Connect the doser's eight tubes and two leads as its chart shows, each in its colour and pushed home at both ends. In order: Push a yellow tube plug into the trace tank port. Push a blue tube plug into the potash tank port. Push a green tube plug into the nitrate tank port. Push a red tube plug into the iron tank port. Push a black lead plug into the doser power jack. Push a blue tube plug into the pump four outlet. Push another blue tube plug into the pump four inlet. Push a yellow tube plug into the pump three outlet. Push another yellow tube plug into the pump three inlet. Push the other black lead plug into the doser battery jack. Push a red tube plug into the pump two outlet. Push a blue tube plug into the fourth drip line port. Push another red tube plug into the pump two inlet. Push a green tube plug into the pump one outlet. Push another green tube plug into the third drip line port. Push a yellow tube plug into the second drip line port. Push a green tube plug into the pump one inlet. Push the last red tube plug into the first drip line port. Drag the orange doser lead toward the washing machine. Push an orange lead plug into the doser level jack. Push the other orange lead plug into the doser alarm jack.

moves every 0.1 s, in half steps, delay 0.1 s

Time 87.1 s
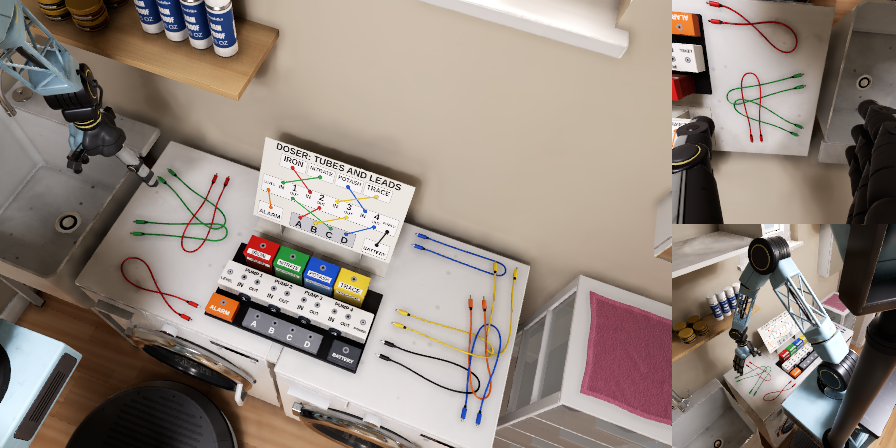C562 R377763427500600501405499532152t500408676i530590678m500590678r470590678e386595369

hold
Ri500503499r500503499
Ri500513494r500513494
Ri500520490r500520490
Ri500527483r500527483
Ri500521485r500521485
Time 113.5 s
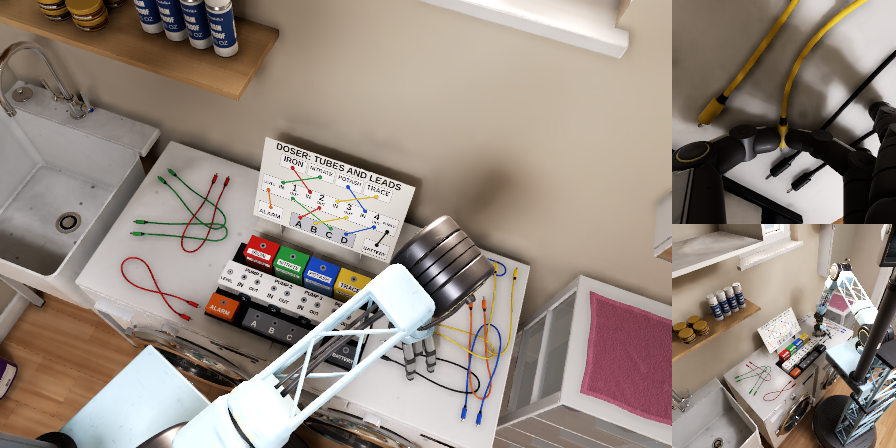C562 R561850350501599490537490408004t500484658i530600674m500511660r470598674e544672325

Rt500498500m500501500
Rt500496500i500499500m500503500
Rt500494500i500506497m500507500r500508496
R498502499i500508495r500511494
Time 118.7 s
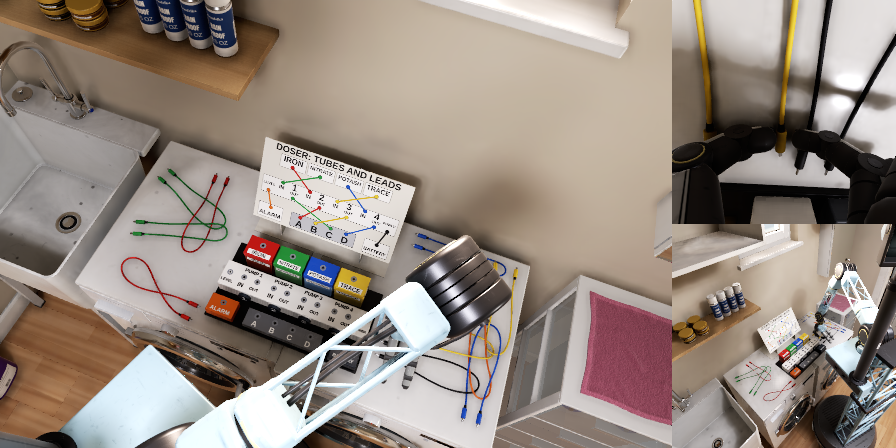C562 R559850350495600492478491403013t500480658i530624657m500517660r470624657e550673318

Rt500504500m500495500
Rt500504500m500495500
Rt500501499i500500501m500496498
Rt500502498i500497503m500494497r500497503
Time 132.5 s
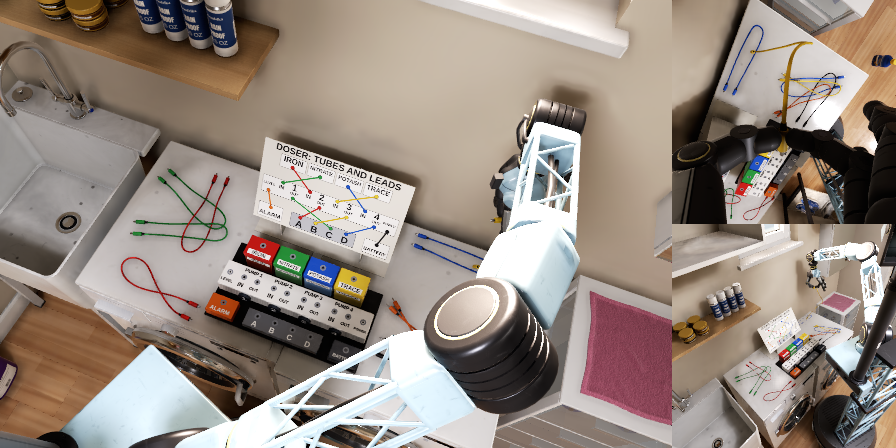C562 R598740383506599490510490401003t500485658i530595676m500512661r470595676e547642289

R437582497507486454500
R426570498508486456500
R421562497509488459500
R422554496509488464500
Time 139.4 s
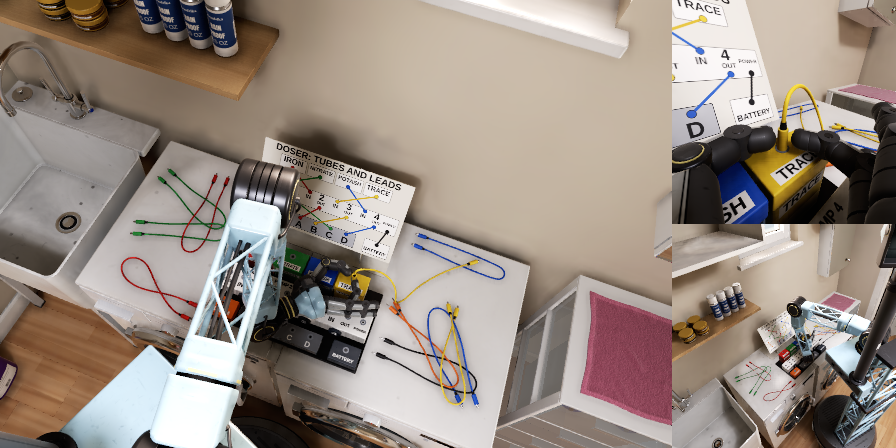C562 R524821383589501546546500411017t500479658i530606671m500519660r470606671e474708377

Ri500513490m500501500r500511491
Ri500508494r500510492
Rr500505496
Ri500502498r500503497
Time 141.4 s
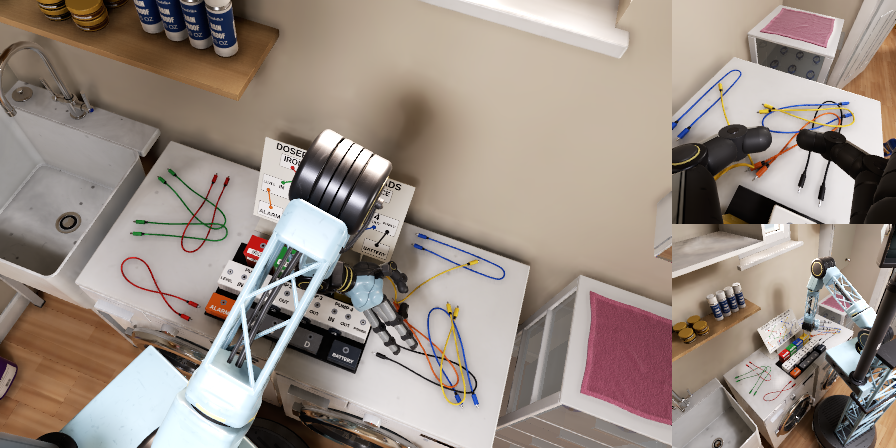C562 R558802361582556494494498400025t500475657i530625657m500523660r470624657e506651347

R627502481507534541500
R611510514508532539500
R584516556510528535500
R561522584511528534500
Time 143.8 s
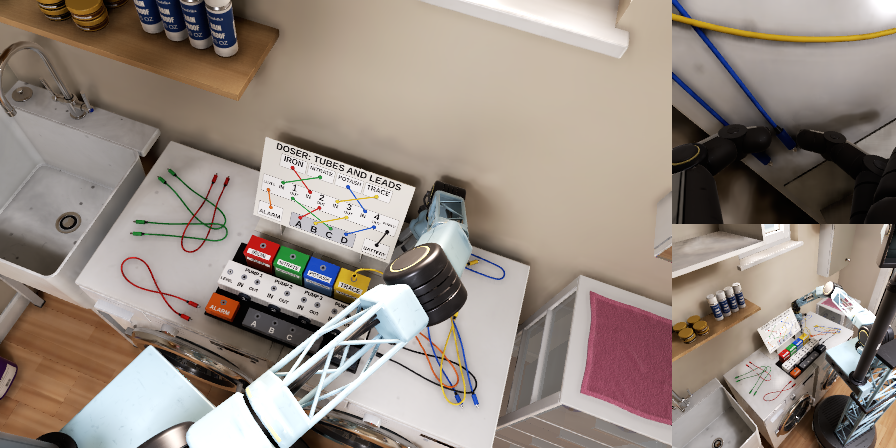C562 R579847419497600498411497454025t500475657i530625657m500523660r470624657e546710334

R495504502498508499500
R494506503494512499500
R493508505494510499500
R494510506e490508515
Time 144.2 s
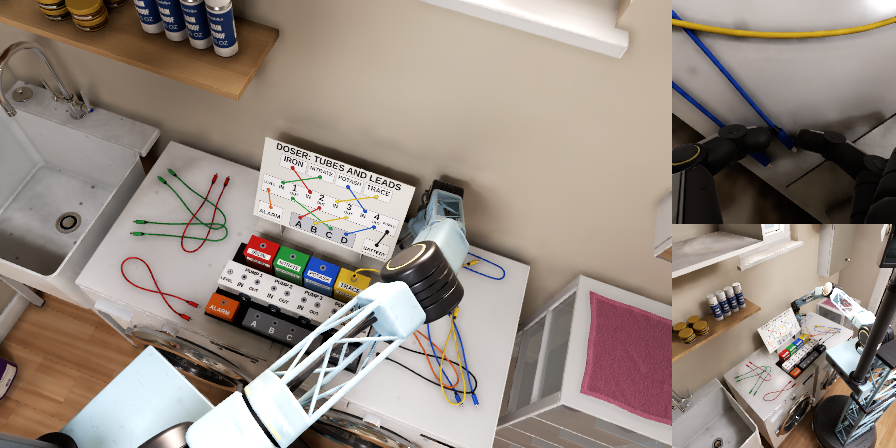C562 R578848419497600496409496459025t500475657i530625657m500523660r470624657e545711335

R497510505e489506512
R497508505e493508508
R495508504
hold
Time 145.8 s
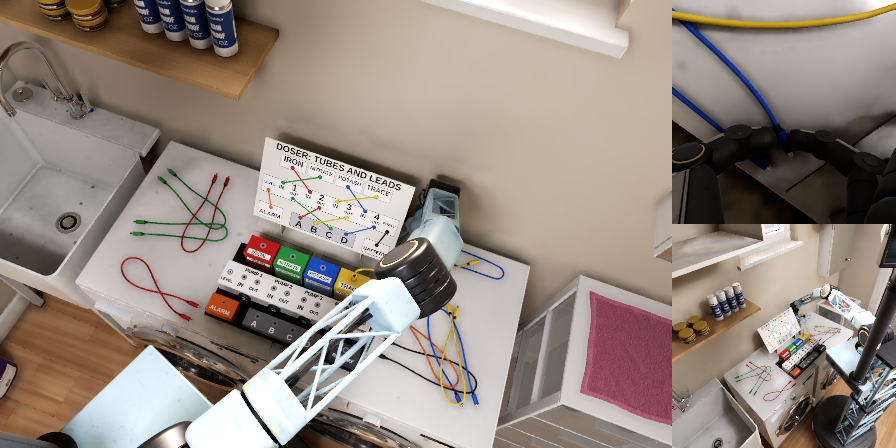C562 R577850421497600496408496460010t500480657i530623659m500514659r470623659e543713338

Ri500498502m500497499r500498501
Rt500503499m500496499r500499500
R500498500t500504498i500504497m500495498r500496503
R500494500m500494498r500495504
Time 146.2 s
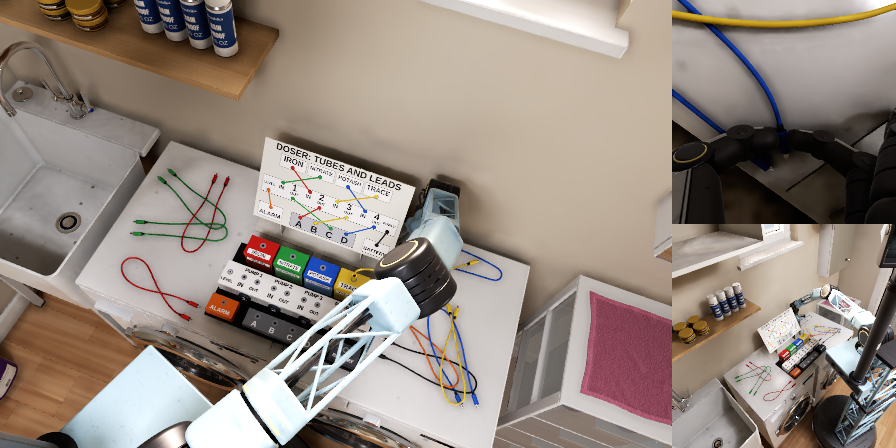C562 R577850421497600496408496460006t500482657i530618663m500512659r470619662e543713338

R500490500t500505498i500499500m500493497r500495504
R500488500t500505498m500493497r500496503
R500488500t500506498i500499501m500492496r500497502
R500488500t500506497i500494504m500491495r500497502
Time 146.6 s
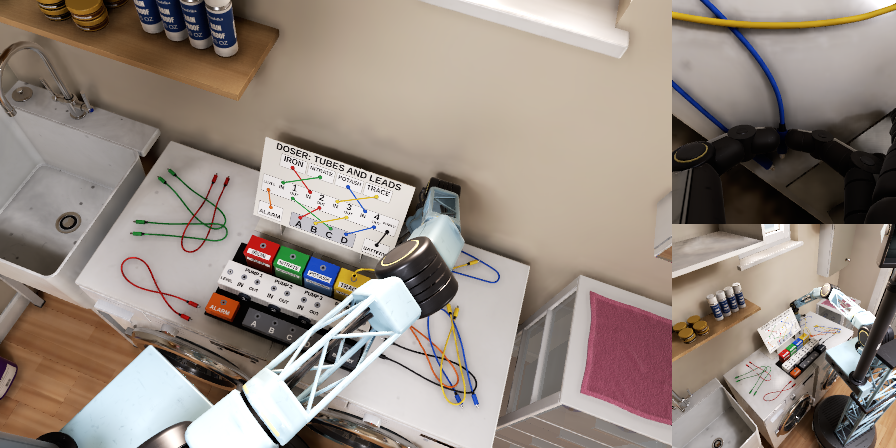C562 R577848421497600496408496460004t500484657i530617663m500511659r470613666e543712338

R500486500t500507497m500490495r500497502
R500486500i500497502m500489494r500497502
R500486500t500508496i500494504m500488494r500494504
R501490498t500507497i500492505m500489495r500492505
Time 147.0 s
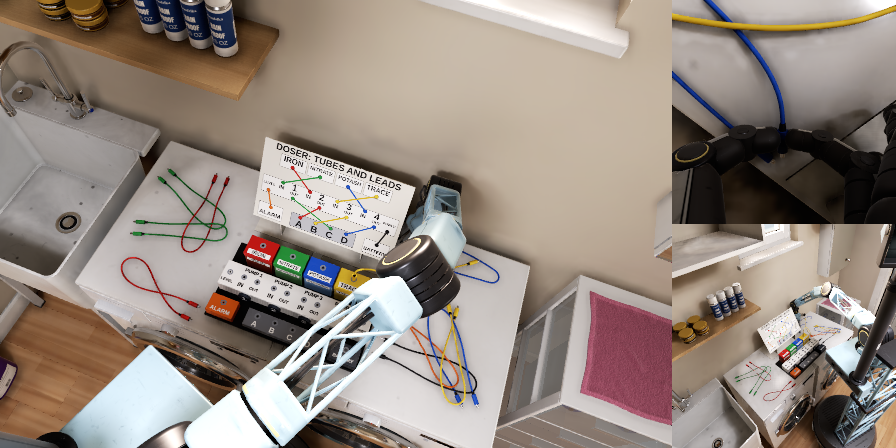C562 R577846421498600496408496460004t500484657i530612667m500511660r470610668e543709337

Rr500492505
Ri500492504m500489494r500493504
Ri500493504r500494503
Ri500493503
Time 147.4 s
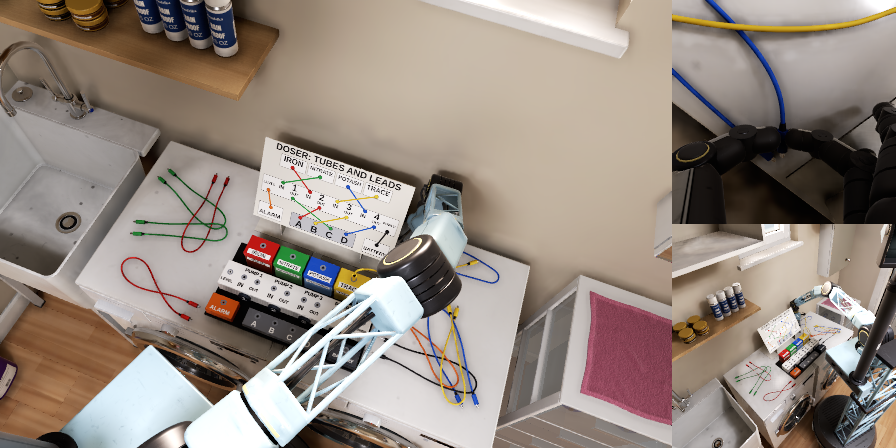C562 R577845420497600496408496460003t500484658i530602673m500511660r470601674e544708337

R505502503502500501500i500494503r500496501
R518504508503500504500r500496501
R532508513503500506500
R540512515505500507500
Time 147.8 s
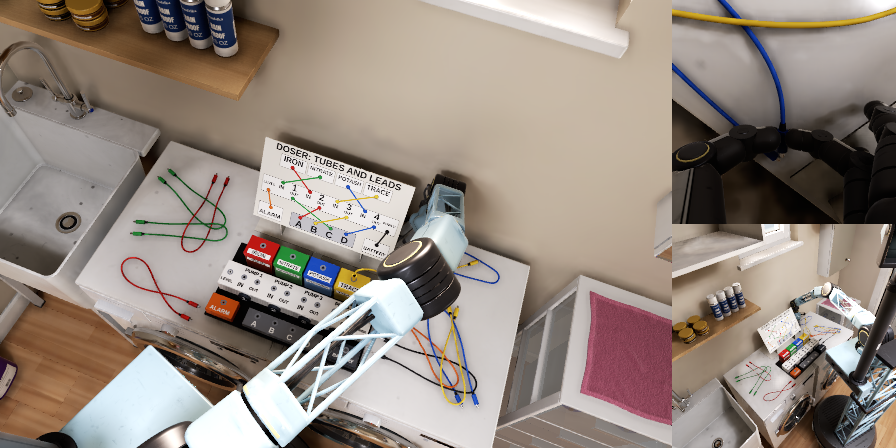C562 R580845422496600497408495460003t500484658i530595676m500511660r470595676e544711336

R534516512505500507500
R518522508504502505500t500507496m500488493
R508522502503502504500
R500512500502500501500
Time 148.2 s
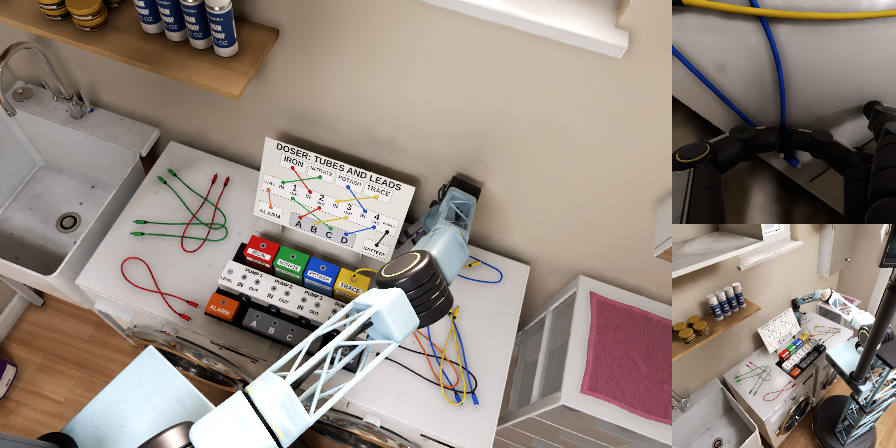C562 R585849424490600499408491461003t500484658i530595676m500511660r470595675e544722336

Rt500509494m500486491r500499501
Rt500510494m500483490
Rt500512493m500481488
R500500500500500500500t500513492m500479486
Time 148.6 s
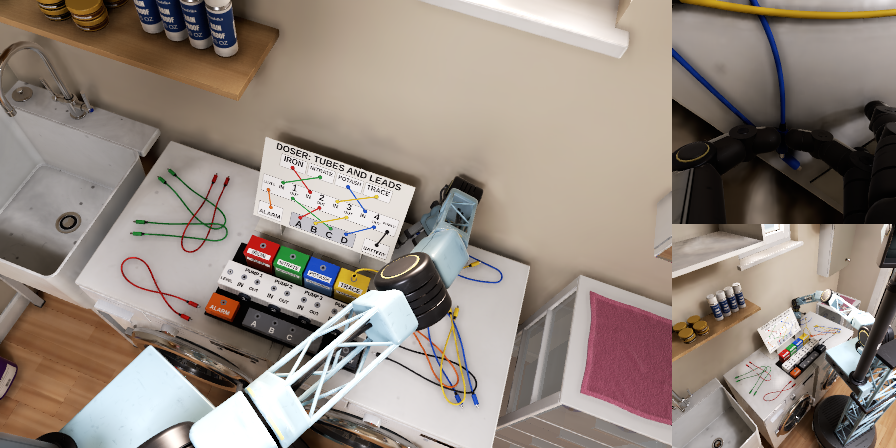C562 R585849424489599499409490461003t500484658i530596676m500511660r470595676e544724336

hold
hold
Rt500514492m500478486
hold
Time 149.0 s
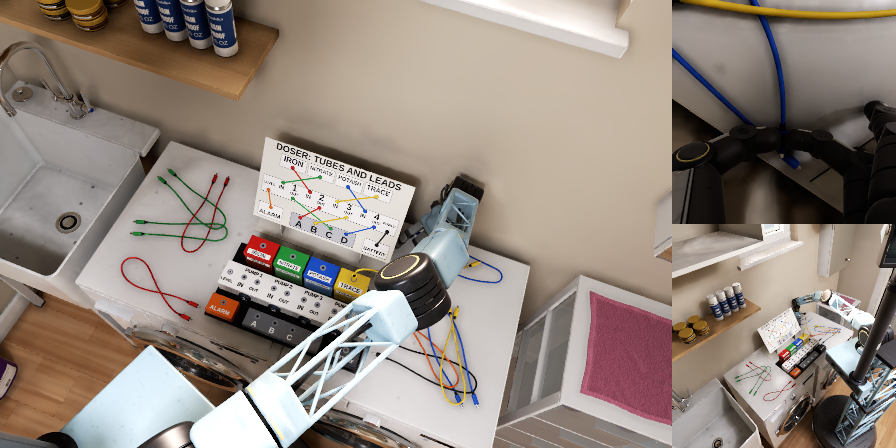C562 R585849424488599499409489461003t500485658i530596676m500511660r470595676e544725336

Rt500512492i500502499m500480487r500503499
Rt500505496i500513493m500490493r500506497
Rt500498499i500525484m500502498r500517490
Rt500495500i500523485m500507499r500519489
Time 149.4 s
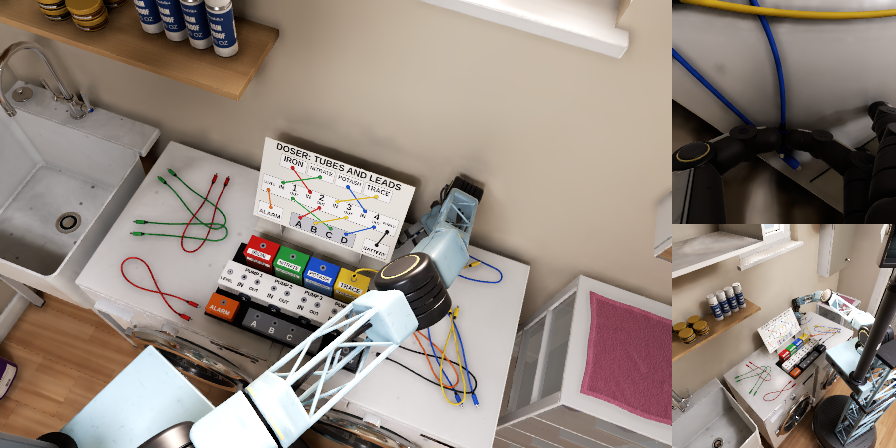C562 R585849424489599499409490461004t500484657i530608669m500511660r470602673e544724336

Rt500495500i500515488m500508500r500517489
Ri500508494m500506501r500514490
Rm500502501r500510492
hold
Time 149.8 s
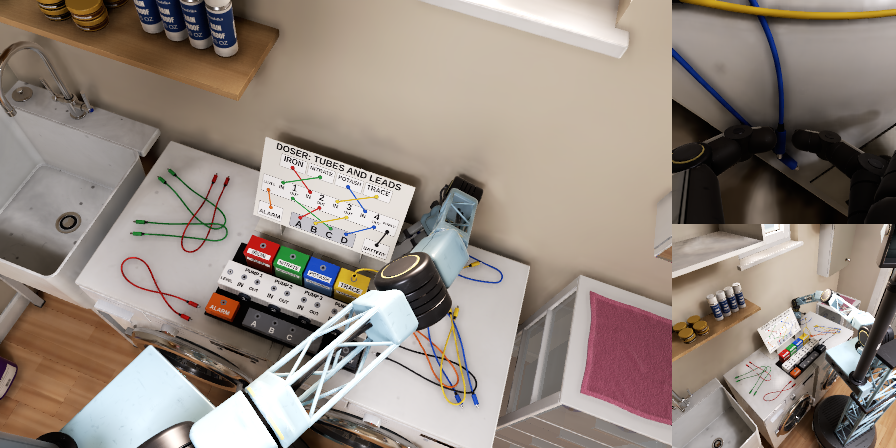C562 R585849424489599499409490461015t500480657i530623658m500518660r470621660e544724336

R501498498
R503492495503498499500t500500501
R505490487504496500500
R508492482508494502500
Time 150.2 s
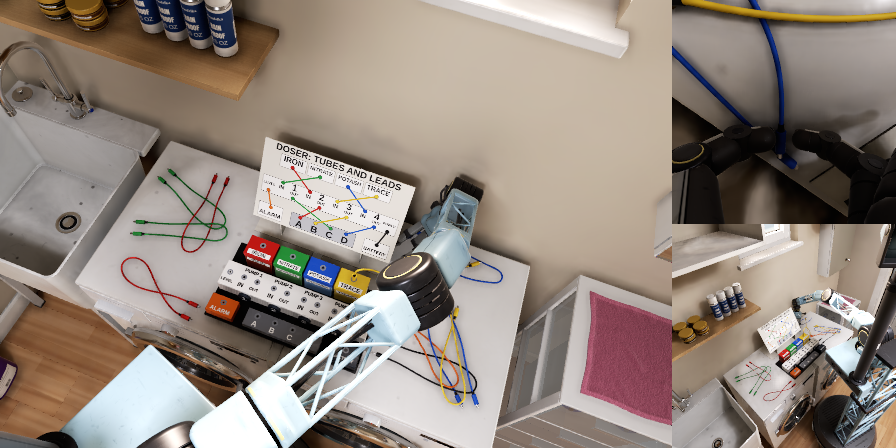C562 R586848423490599501409491460016t500479658i530625657m500518660r470625657e545723335

R509498484507496504500
R505500491503498502500
hold
hold
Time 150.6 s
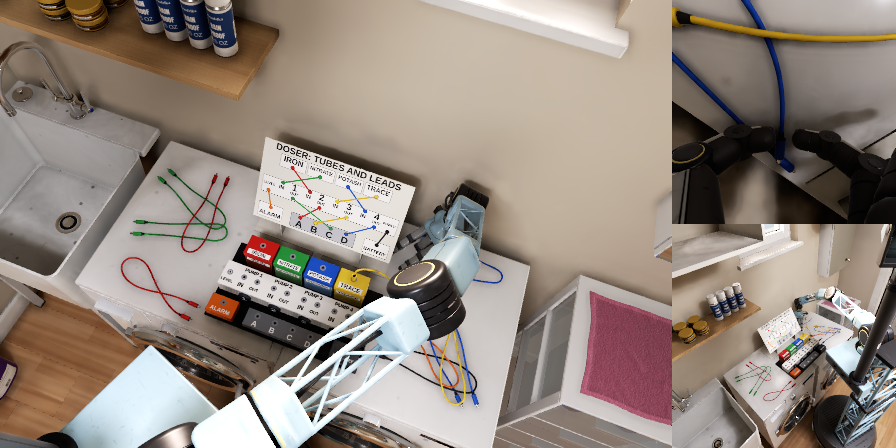C562 R587848421488599504410491457016t500479658i530625657m500518660r470625657e549720331

hold
R499500502503500504500
R497502505510502508500e518516471
R498502508514504512500
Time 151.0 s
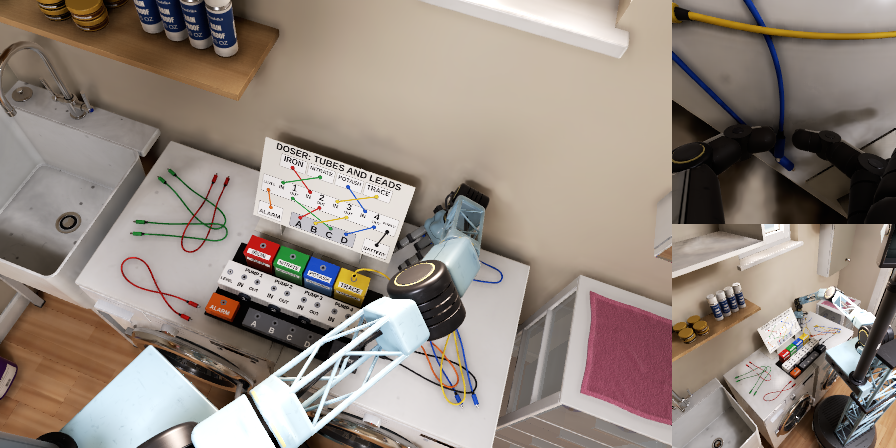C562 R587848421487599505410490457016t500479658i530625657m500518660r470625657e549720330

R499500506517504514500
R498502508514502512500
R495506509
R495508509
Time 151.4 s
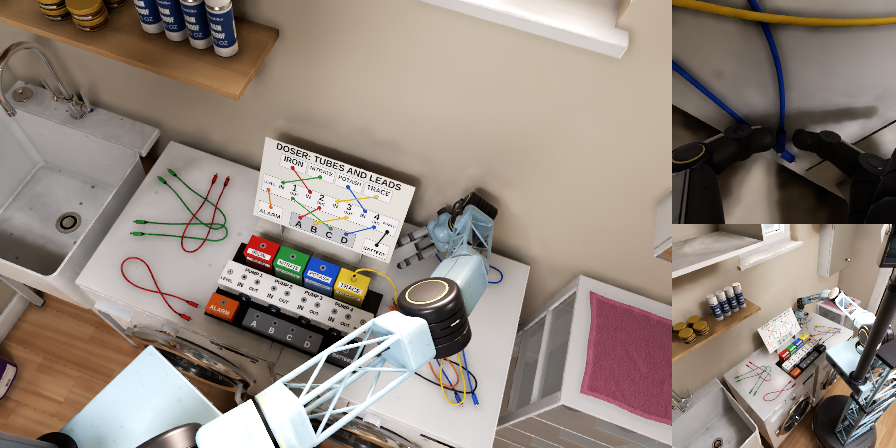C562 R586848423478597515410487458016t500480658i530625657m500518660r470625657e553725324

R493508508
R494508506
R495508504
hold
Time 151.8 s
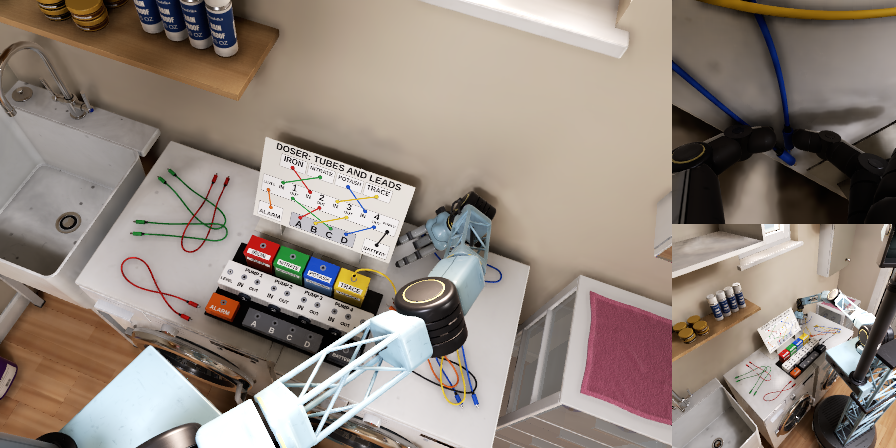C562 R585849425479596515410487458015t500480658i530625657m500518660r470625657e552727325

R497506501500500500500
hold
hold
hold
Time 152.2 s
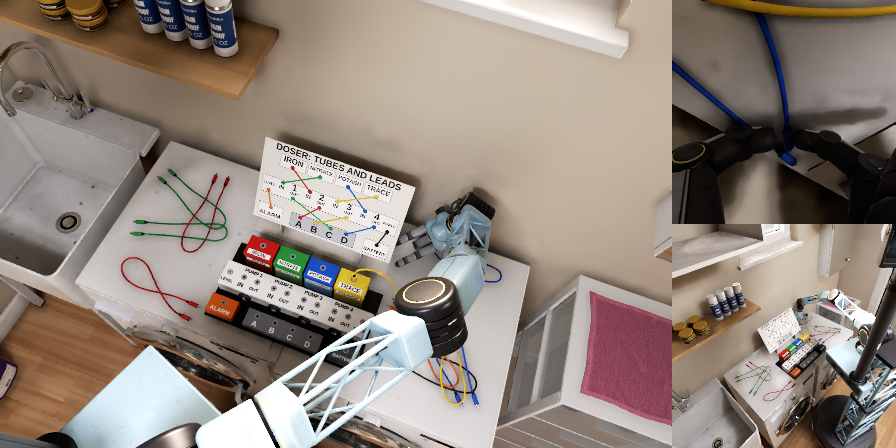C562 R585849425479597516410487458015t500480657i530625657m500518660r470625657e552727325

Rt500502501m500497500
Rt500504501m500495500
Rm500495500
Rt500504500m500495500
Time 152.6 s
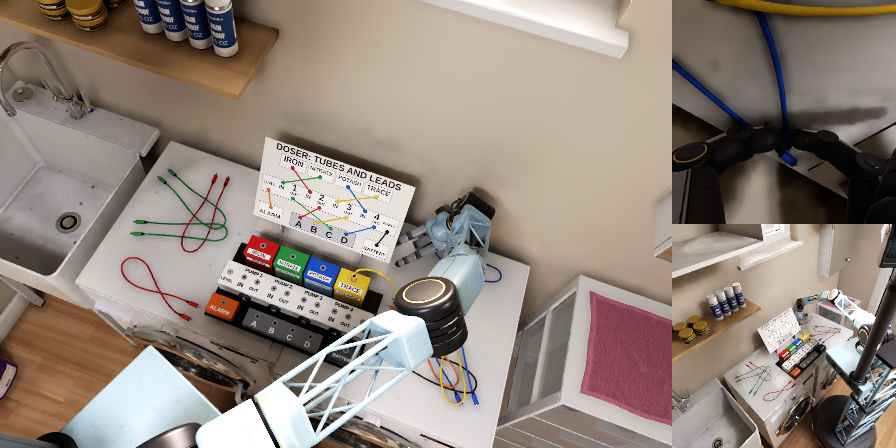C562 R585849425479597516410488458010t500483658i530625657m500515660r470625657e552727325

Rt500504500m500495500
Rm500499500
Rt500501499i500499501m500495497
Rt500507496i500494505m500486492r500497503
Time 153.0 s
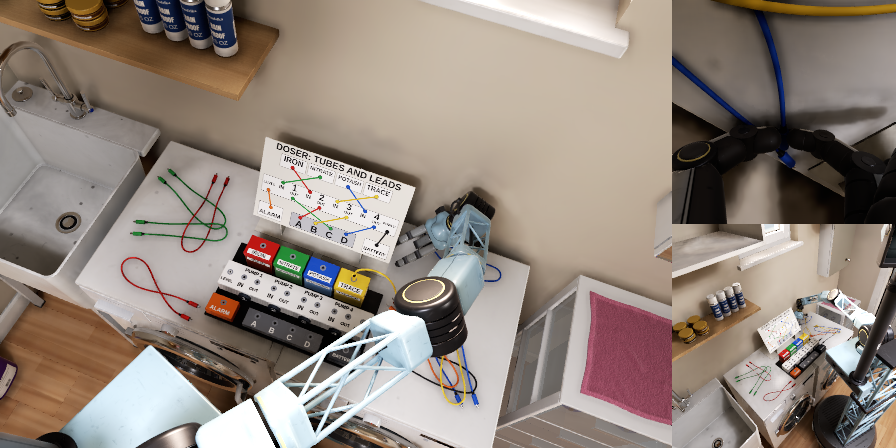C562 R585849425479596516410488458005t500485658i530625657m500513661r470625657e552727325

Rt500512492i500493506m500478485r500493506
Rt500514491i500492506m500475484r500491508
Ri500492506r500492506
Ri500492506r500492506
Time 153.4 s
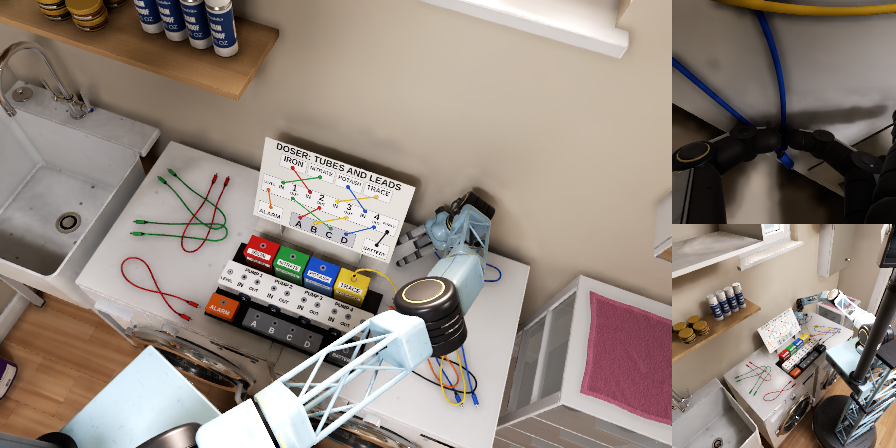C562 R585849425479596516410487458004t500485658i530616664m500512661r470616665e552727325

R497504498t500515491i500492505r500493505
R497500498i500492505m500475483
R498496499i500492505
R498492499i500492505r500501499
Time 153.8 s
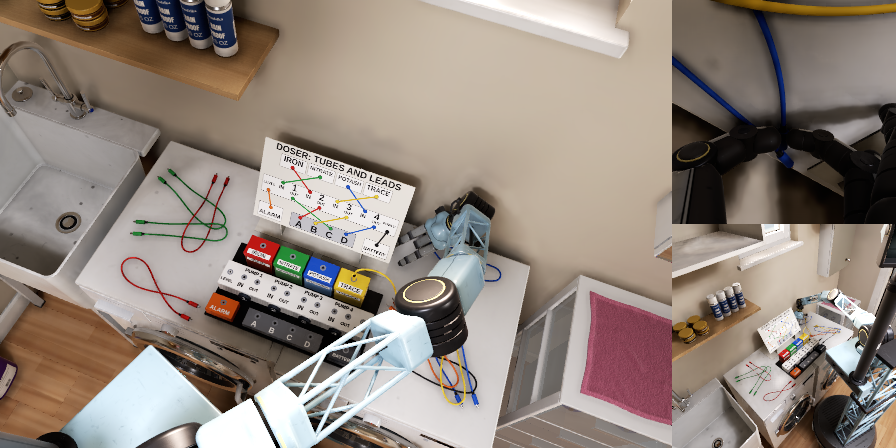C562 R585849425479596516410487458004t500485658i530607670m500512661r470606671e552727325

R498488499i500492505m500475483
R500486500
R502486501
R500488500
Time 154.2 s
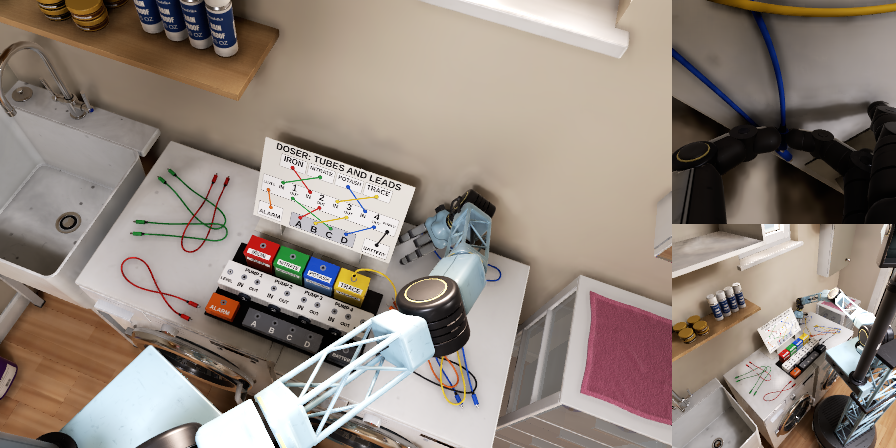C562 R585847425479596515410487458004t500485658i530599675m500512661r470603673e553725325

R501488498
R501488498
hold
hold
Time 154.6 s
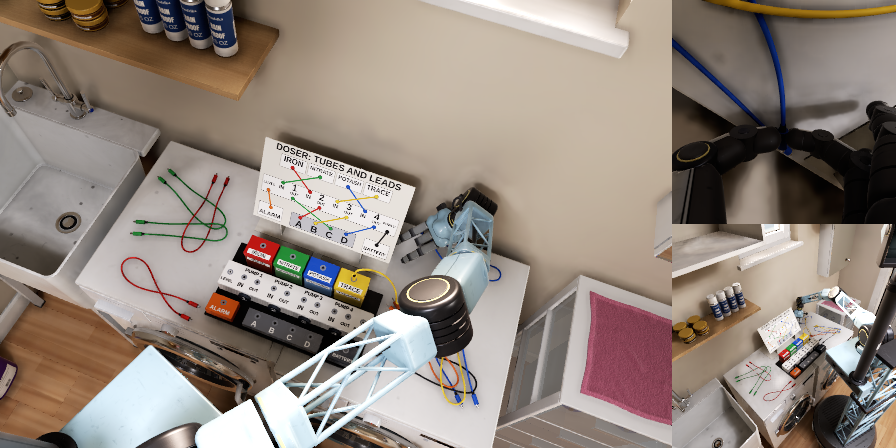C562 R585844425479596516410487458004t500485658i530598676m500512661r470603674e553723324

hold
hold
R500472500
R508446498
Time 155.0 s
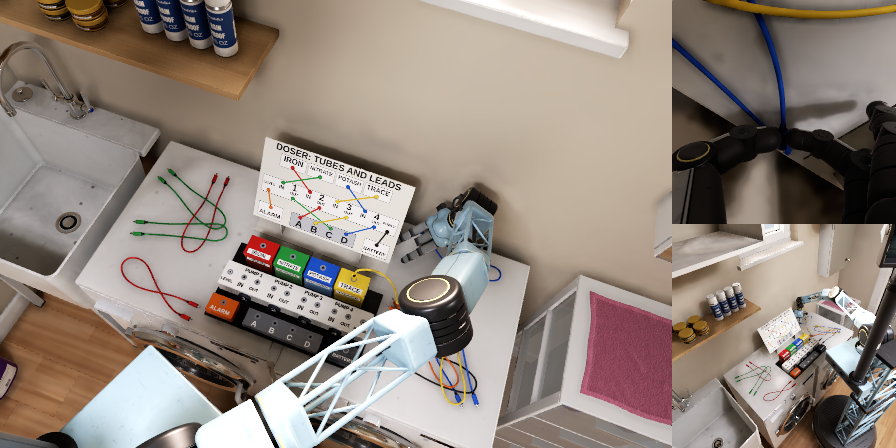C562 R585844425479596515410487458004t500485658i530598676m500512661r470603674e553723324

R543434485
R571438471
R578424463
R563402462
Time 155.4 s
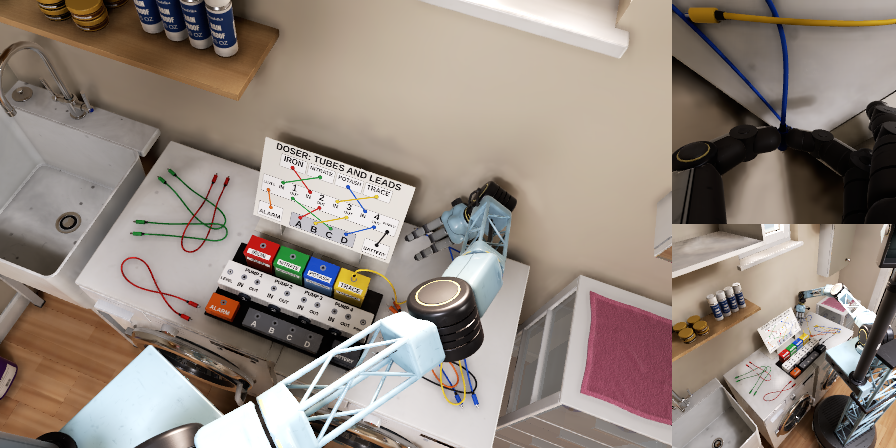C562 R595831421479597515410487458004t500484658i530598676m500512661r470603674e556716321

R539384462e525434455
R525376468e523428451
R522376469
R525374468
